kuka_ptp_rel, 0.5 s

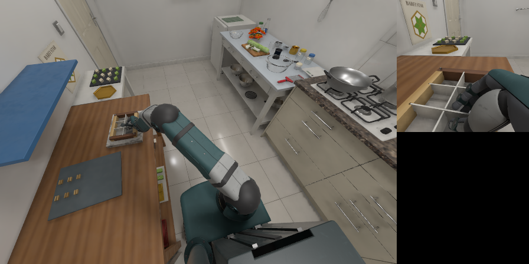R joints -36 61 79 -16 57, 661 476 48, 10 70 -71, 99 -12 3, 12, tips 15 33 124, 24 60 127, 6 59 125. Torso joints 652. Base. Camera 11 155 753, 56 -15 -81, -25 -97 0

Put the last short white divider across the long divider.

PTP_REL {A1 -0.01, A2 -1.31, A3 0.59, A4 0.71, A5 0.00}
GRIP(14.5)
SET_thumb({thumb_x -0.1, thumb_y 2.4, thumb_z -0.1})
SET_index({index_x 0.1, index_y -2.0, index_z -0.8})
